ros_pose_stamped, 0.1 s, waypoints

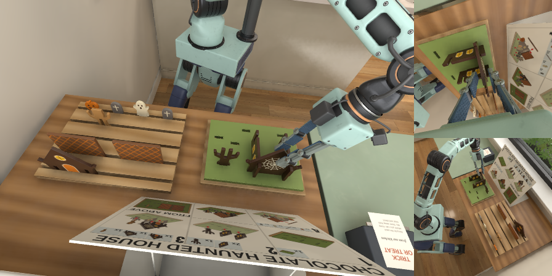R 434 417 115, 13 -34 -93, 93 36 0, 30. Camera 772 340 545, -54 -21 -81, -45 89 7
pose: {position: {x: 0.4340, y: 0.4175, z: 0.1150}, orientation: {x: 0.557, y: 0.810, z: -0.106, w: 0.150}}
gripper: {position: 0.0301}

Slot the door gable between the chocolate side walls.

pose: {position: {x: 0.4341, y: 0.4175, z: 0.1151}, orientation: {x: 0.557, y: 0.810, z: -0.105, w: 0.150}}
